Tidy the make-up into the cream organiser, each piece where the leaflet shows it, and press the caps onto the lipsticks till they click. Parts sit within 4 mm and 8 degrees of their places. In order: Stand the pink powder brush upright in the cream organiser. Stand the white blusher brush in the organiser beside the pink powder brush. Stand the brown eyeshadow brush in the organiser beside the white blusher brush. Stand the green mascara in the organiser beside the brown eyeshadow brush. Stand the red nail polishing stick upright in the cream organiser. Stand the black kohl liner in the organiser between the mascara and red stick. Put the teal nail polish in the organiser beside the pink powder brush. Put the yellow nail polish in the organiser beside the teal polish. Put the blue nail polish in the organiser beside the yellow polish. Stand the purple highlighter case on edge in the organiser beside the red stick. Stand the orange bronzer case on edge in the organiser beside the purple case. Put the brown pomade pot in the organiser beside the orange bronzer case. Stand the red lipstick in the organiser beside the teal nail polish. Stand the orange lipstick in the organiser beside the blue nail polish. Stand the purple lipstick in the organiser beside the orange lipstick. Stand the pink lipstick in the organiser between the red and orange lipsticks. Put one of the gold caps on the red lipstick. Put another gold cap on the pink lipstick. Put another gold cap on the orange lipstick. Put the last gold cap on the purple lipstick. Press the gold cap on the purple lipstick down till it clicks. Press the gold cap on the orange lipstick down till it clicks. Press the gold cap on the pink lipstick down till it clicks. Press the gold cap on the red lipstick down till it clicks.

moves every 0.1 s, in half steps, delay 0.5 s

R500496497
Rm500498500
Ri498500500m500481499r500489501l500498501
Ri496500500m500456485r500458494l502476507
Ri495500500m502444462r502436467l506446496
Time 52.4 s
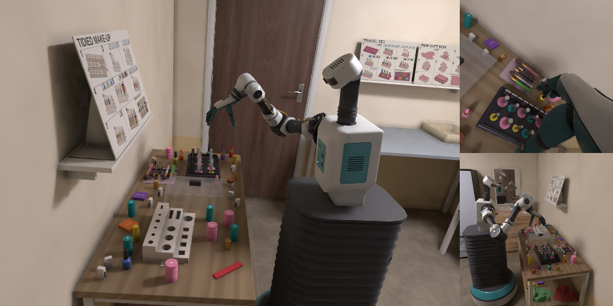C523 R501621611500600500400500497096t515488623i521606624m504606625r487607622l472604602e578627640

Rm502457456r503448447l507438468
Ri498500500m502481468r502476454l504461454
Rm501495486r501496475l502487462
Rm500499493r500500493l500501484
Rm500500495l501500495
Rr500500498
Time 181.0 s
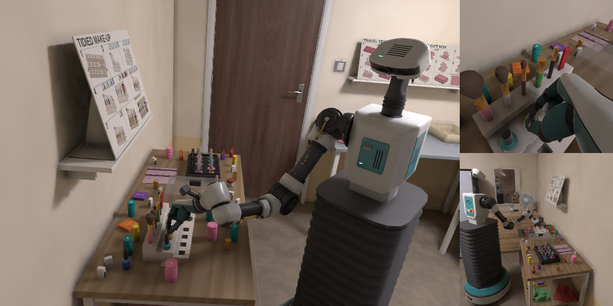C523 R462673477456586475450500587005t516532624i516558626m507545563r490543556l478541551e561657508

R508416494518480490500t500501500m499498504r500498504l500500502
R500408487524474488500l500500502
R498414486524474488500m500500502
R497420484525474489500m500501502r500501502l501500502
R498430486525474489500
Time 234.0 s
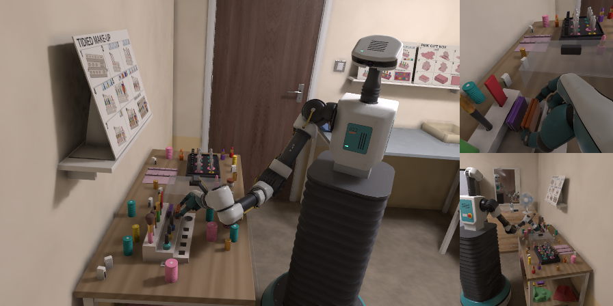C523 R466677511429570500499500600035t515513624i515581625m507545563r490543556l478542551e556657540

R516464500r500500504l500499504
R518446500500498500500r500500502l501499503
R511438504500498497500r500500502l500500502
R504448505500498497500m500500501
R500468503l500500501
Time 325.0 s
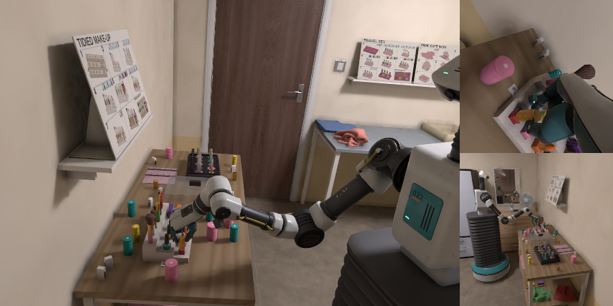C523 R474675463494597525403501474008t515530624i515561626m506545564r490542557l478541552e573656462

Rt500498500i500502500
Rt500496500i499504500
Rt500493500i499509500m500500502r500500501l500499501
Ri499508500m500499505r500498503l501498503
Rt500499500i500504499m500500504r500499506l501497503
Rm500499507l501499505
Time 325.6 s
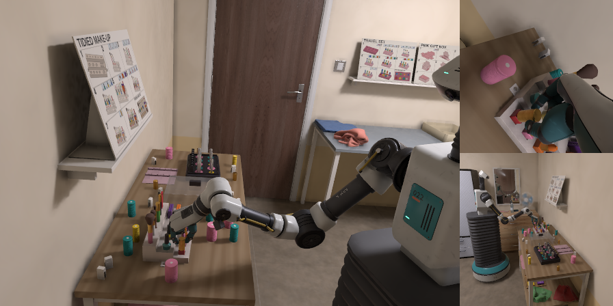C523 R474675463494597525403501474009t515529625i515561626m506545564r490542557l478541552e573656462

R504496489r500500504
R509496467m500499504
R510484447m500500502r500500502l500500502
R508452447497500500500r500500502
R499420464494500500500
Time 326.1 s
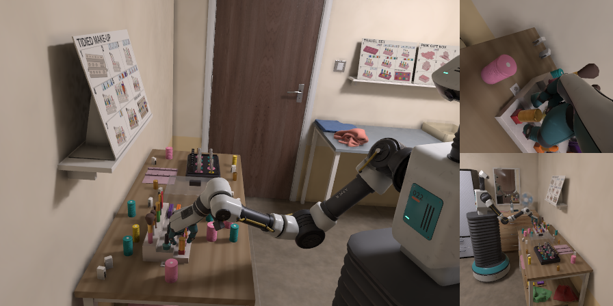C523 R474675463494597525403501474019t515523625i515569626m506544569r490540562l479539555e574656462

R489398493493500498500l500500501
R485396513492500496500
R482410523492500496500
R486436517493500498500
R494466508
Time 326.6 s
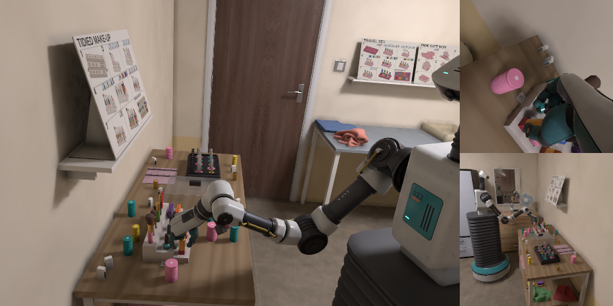C523 R475672455494597524404501474017t515525625i515569625m506543574r490540565l479539559e573656455

hold
hold
hold
hold
B500498500
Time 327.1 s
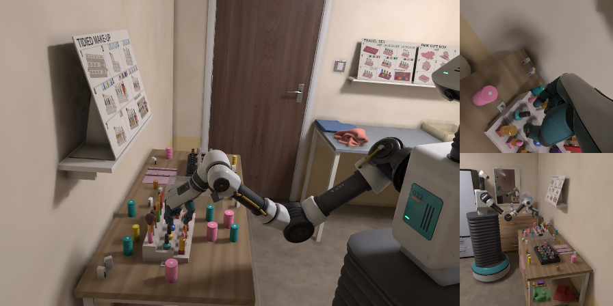C523 R471651456496598518404501474017t515525625i515569625m506543574r490540566l479539560e562646457

B500492500
B500485500
B500478500
B500472500
B500466500
B499460500
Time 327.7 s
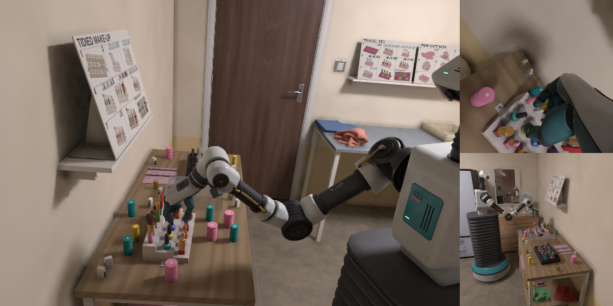C523 R471649457496598518404501474017t515525625i515569625m506543574r490540566l479539560e561646459

B499455500
B500451501
B500447501
B500444500
B499441500
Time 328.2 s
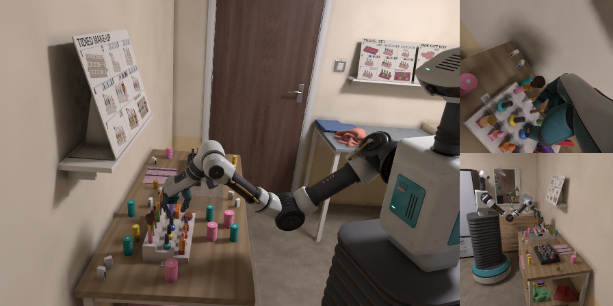C523 R467650473496598518404501474017t515525625i515569625m506543574r490540566l479539560e557646474

B499440500
B499439501
B500439500
B500441500
B500443500
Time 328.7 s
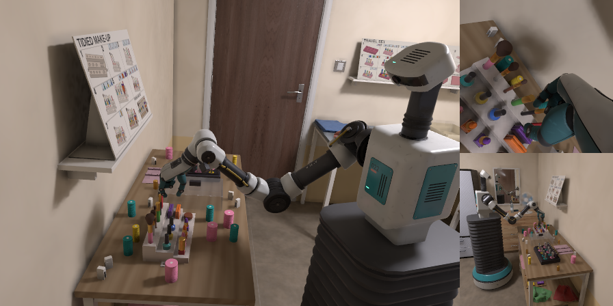C523 R460650499496598518404501474017t515525625i515569625m506543574r490540566l479539560e550646500

B500445501
B499448500
B499451500
B500457500
B500462500
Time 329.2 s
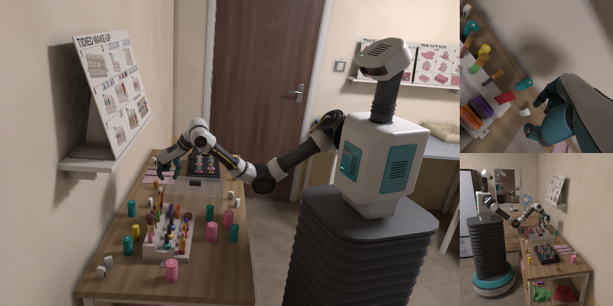C523 R452650529496598518404501474017t515525625i515569625m506543574r490540566l479539560e542646530

B500467500
B500473500
B500480500
B499487500
hold
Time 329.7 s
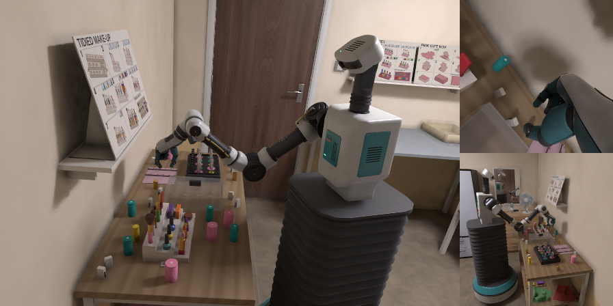C523 R446650551496598518404501473017t515525625i515569625m506543574r490540566l479539560e537646550

hold
hold
hold
hold
hold
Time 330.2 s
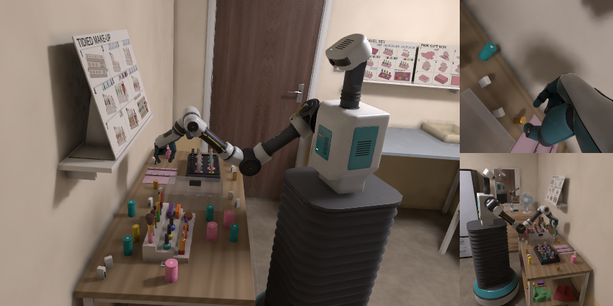C523 R443650562496598518404501473017t515525625i515569625m506543574r490540566l479539560e533646562

hold
hold
hold
R494514508497500500500t500499500i500501500
R482534523492500499500
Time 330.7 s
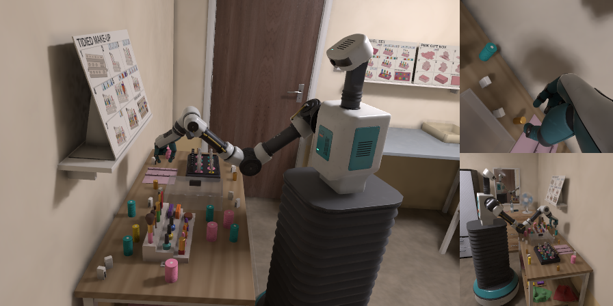C523 R443650561496598518404501473017t515525625i515569625m506543574r490540566l479539560e534646563

R472560539487500497500
R466570544485500497500
R465576545485500497500
R464574544485500497500
R470562536486500499500
